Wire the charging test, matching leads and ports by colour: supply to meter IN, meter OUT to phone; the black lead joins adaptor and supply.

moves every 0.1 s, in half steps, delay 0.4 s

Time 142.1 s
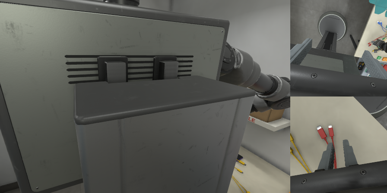C519 R591648387494595470402499518020e633538386 L482505379500600500591500542110e428418336

hold
hold
hold
hold
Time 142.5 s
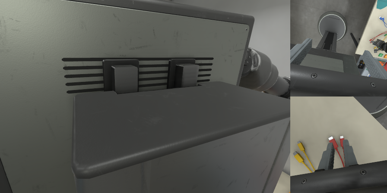C519 R594648379494595470402499518020e636538378 L486505372500600500591500541110e432418329

hold
hold
hold
hold
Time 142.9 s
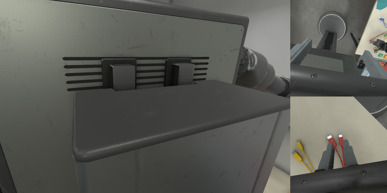C519 R594648380494595470402500518020e636538379 L485505373500600500591500541110e432418330

hold
R497510494500502500500
R493524491500504500500
R487540487500506500500
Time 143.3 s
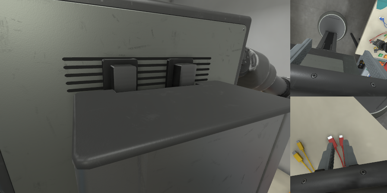C519 R594648380494595470402499518020e636538379 L485505373500600500591500541110e432418329

R485550486500506500500
R487550487500506500500
R493540491
R498526498500502498500
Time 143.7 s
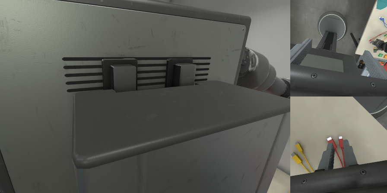C519 R593650379494595470402499519020e635540378 L485505373500600500591500542110e432418329

R500516500
R500508502
R501502508
R502500514
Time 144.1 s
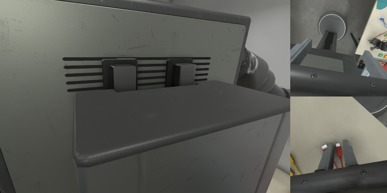C519 R591659376492595470403499523020e633549373 L485505373500600500591500542110e432418329

R506502521
R506502519
R504502515
R503502510502500500480
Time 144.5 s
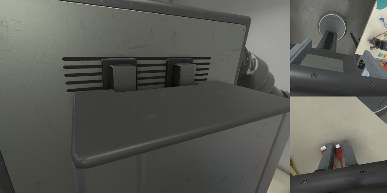C519 R591661377493595470403500523020e632551373 L485505373500600500591500541110e432418329

hold
hold
hold
R500502502
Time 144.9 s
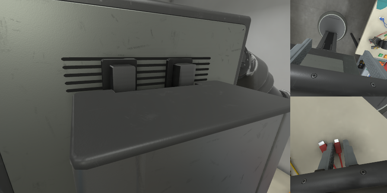C519 R592661379493595469403500523020e631552374 L485505373500600500591500541110e432418329

hold
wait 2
R500482504
R501458510
R507422527502500498500
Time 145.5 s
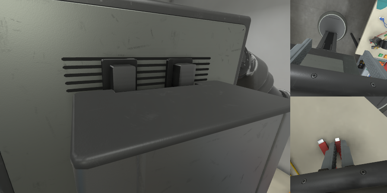C519 R592661380493595470403500523011e631551374 L485505373500600500591500542110e432418329

R511396545
R517380564504502498500
R520378575504502498500
R521376583506504499500
R519376583506508499500e462302604
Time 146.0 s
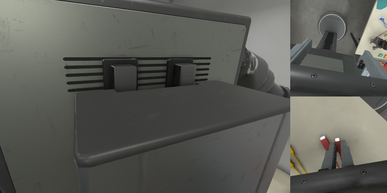C519 R593654382493595471403500523011e634545377 L485505373500600500591500542110e432418329

R515374580508522499500e446302585
R519370579510540497500e447314542
R522370575510554497500e455338505
R524372573511562495500
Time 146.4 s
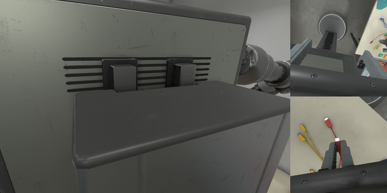C519 R597630396494597475403501525011e636517392 L485505373500600500591500542110e432418329

R524372575511564493500
R524372575509566491500
R522370575507566491500
R520370571505566492500
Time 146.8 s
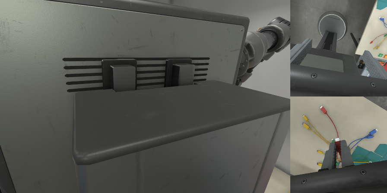C519 R600605412491598482411500546011e626481403 L485505373500600500591500542110e432418329

R512368558502564498500
R501364542499562506500e472432449
R491358527496558516500
R486354519496558522500
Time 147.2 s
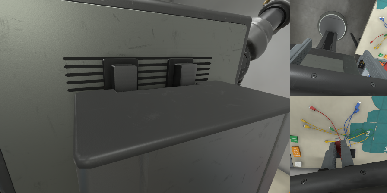C519 R605580427491599493440500580011e620459394 L485505373500600500591500541110e432418330

R482350516497558526500e511478421
R478354516499556526500e519492422
R470364513501556524500e526504428
R459378510504556521500e525508436
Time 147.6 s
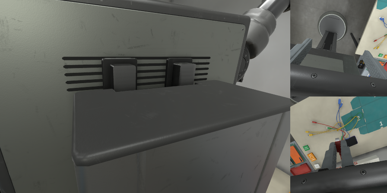C519 R606556435488599497474499596011e615445384 L485505373500600500591500542110e432418330

R428414498503552512500e530520451
R399448487500548502500e523522470
R378476476495544493500
R374488472493542491500e494496515
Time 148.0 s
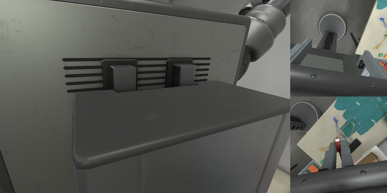C519 R601524439470595506518499598011e617442368 L485505373500600500591500541110e432418329

R396498476495532493500e493496527
R427500484496522496500e493498525
R467502492e494498515
R488502497498504502500e497498506
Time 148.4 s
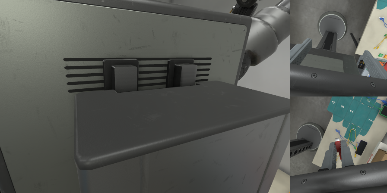C519 R584511437472594517549500587011e621445361 L485505373500600500591500542110e432418329

R500500498
hold
hold
R498500500500500498500
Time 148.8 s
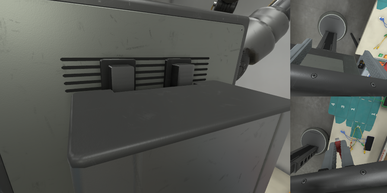C519 R568511433479596518563499577011e619444366 L485505373500600500591500542110e432419329

hold
hold
hold
hold
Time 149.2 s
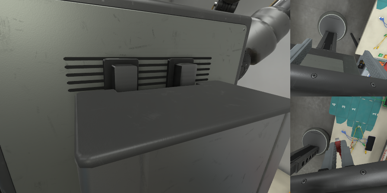C519 R569511433478596518563500577011e619443365 L485505373500600500591500541110e432418329

hold
hold
hold
hold
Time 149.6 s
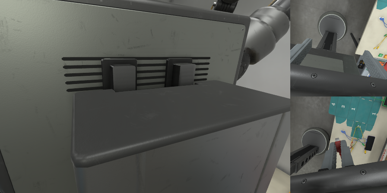C519 R569511433478596518563500577011e619443365 L485505373500600500591500542110e432418330

R500516502
R500536502498500498500
R500570504496500496500
R499594506495500493500
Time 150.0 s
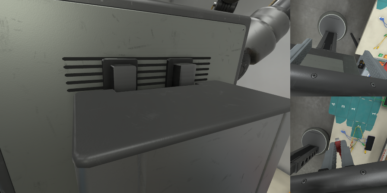C519 R569511433478596518563500577011e619443365 L485505373500600500591500541110e432418330

R497610508495500493500
R497608508495500491500
R497586506497500494500
R500554502496500496500
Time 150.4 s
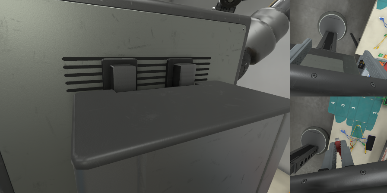C519 R569518433480596517563500577011e620445369 L485505373500600500591500541110e432418329

R500508498500500500500
R500470496502500502500
R501430494504500504500
R501402492506500505500
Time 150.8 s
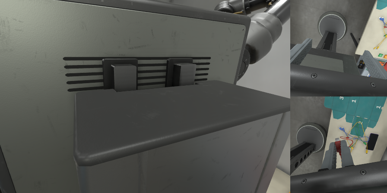C519 R568538435485598513563499577011e621451382 L485505373500600500591500542110e432418329

R499388492507500507500
R499388492505500507500
R501412494503500506500
R500438496
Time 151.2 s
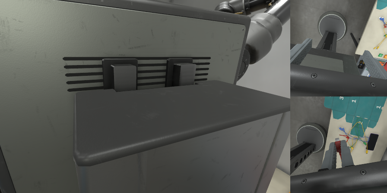C519 R568535435484598514563500577011e621451379 L485505373500600500591500541110e432418330

R500472500502500502500
R500490502
hold
hold
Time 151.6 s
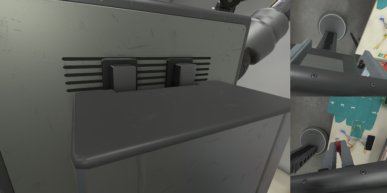C519 R569514433479596518563499577011e620444367 L485505373500600500591500542110e432418330

hold
hold
hold
hold
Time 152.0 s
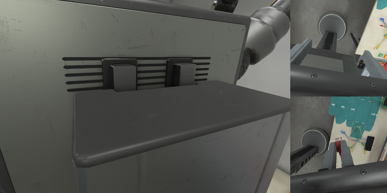C519 R569510433478596518563499577011e619443365 L485505373500600500591500542110e432418330

hold
hold
B503500500
B508500500
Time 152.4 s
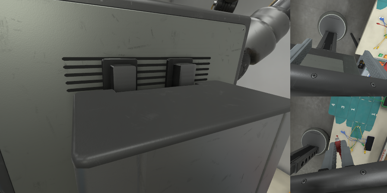C519 R569510433478596519563499577011e619443365 L485505373500600500591500541110e432418329

B513500500
B518500500
B523500501
B528500501
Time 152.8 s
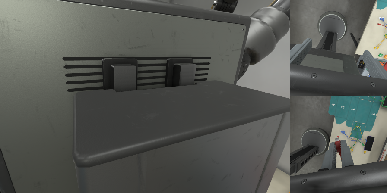C519 R569510433478596519563499577011e619443366 L485505373500600500591500542110e431418330

B533500501
B538500500
R498500502 B542500500
B547500500
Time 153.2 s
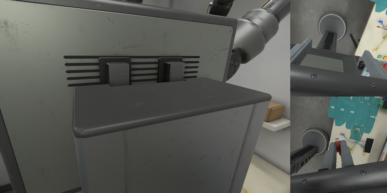C519 R566510439478596519563499577011e616444372 L482505379500600500591500541110e429418336

B550500501
B554500501
B558500501
B561500500
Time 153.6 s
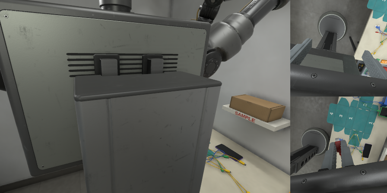C519 R559510453478596519563499577011e610444387 L476505393500600500591500542110e422418350

B564500500
B567500501
B569500501
B572500501
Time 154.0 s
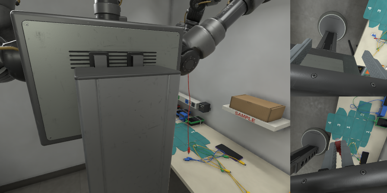C519 R549510474478596519563499577011e600444407 L466505414500600500591500542110e413418371

B573500501
B575500501
B577500500
B577500500
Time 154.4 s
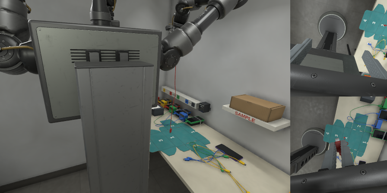C519 R537510500478596519563499578011e588443433 L454505440500600500591500542110e401418396

B577500501
B576500501
B577500501
B576500501
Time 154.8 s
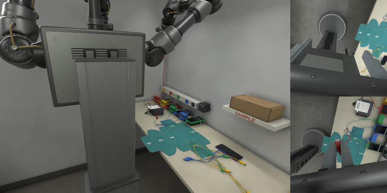C519 R526510525478596518563499578011e575443462 L442505465500600500591500542110e387418425

B575500501
B573500501
B573500500
B569500500
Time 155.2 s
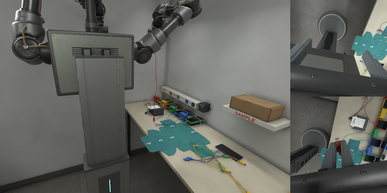C519 R510510559478596518563499578011e561443492 L427505498500600500591500542110e374418454

B567500500
B564500501
B562500501
B558500501
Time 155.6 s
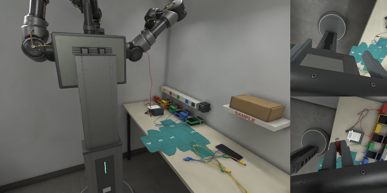C519 R496511588478596518563499578011e548443520 L413505527500600500591500542110e360418483

B554500501
B551500500
B547500500
B542500500
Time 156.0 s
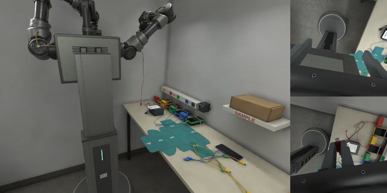C519 R484511613478596518563499578011e536443546 L402505552500600500591500543110e349418508

B537500501
B533500500
B528500500
B524500500
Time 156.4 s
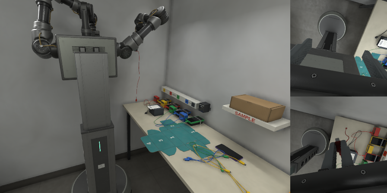C519 R475511633478596518562499578011e527443566 L392505572500600500590500543110e339418527

B519500500
B513500500
B508500500
hold
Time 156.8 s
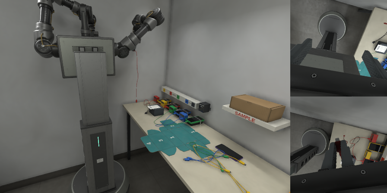C519 R469511646478596518562499578011e520443579 L386505585500600500590500543110e333418540

hold
hold
hold
hold
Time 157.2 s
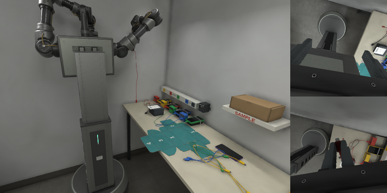C519 R466511652478596518562499578011e518443584 L383505591500600500590500543110e331418546

hold
hold
hold
hold
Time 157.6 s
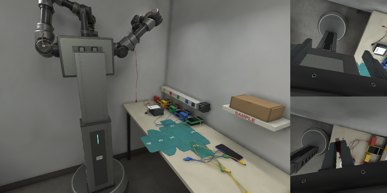C519 R466510651478596518562499578011e518443584 L384505590500600500590500543110e330418546

R506518499498508498500
R514544502496520498500
R526582505494536495500
R536612506493548493500
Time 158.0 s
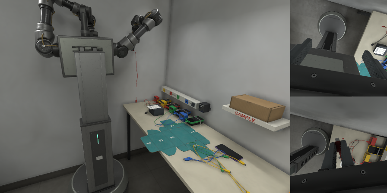C519 R466511651478596518562499578011e518443584 L383505590500600500590500543110e330418546

R542630505489556493500
R544636505489560493500
R542638505489562495500
R542638503487562494500
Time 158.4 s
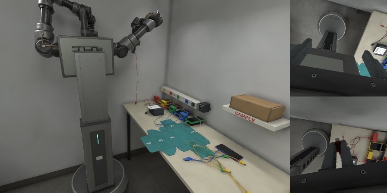C519 R468518651482597519572500570011e519446587 L383505590500600500590500543110e330418546

R540638500486560496500
R542638501486560498500
R542638503488562499500
R544638505490562501500e515598548
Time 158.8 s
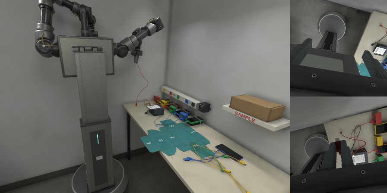C519 R477545653494599516593500536011e523456600 L383505590500600500590500543110e330418546

R545634509496558500500
R550632518504554498500
R557626526513548495500
R563624533517544492500
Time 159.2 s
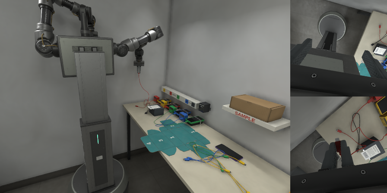C519 R485572653500600507600501496011e525472614 L383505590500600500590500543110e330418546

R566622540519544490500
R568624540520544486500
R570622538520544484500
R568622536518546486500
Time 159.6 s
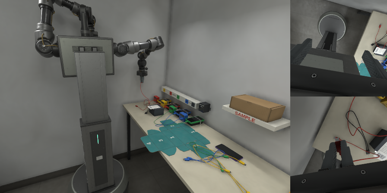C519 R495599656503600507591500459011e529494618 L383505590500600500590500543110e330418546

R567618534513550487500
R563610531509552491500
R547584525505544494500
R534558518502532496500
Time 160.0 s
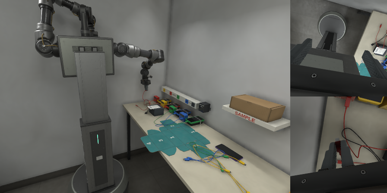C519 R508623663515598516575500434011e532524612 L384505590500600500590500543110e330418546

R517528512502518498500
hold
hold
hold
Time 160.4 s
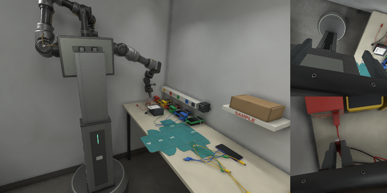C519 R520645668526596514549500413011e525547610 L383505590500600500590500543110e330418546

hold
hold
hold
R500498502
